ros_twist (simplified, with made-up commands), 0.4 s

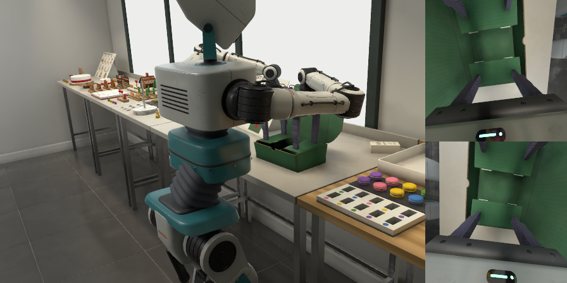R 476 -4 92, 0 5 -100, 100 2 0, 90. L 471 162 92, 0 -4 -100, -100 -2 0, 90. Base. Camera -600 -1045 582, 51 81 -30, 83 -55 -6

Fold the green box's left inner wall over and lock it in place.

right_twist: {linear: {x: 0.000, y: 0.049, z: -0.026}, angular: {x: 0.23, y: -0.01, z: 0.00}}
right_gripper: {position: 0.089}
left_twist: {linear: {x: 0.003, y: -0.048, z: -0.026}, angular: {x: -0.21, y: 0.01, z: 0.01}}
left_gripper: {position: 0.090}
cmd_vel: {linear: {x: 0.000, y: 0.000}, angular: {z: 0.000}}
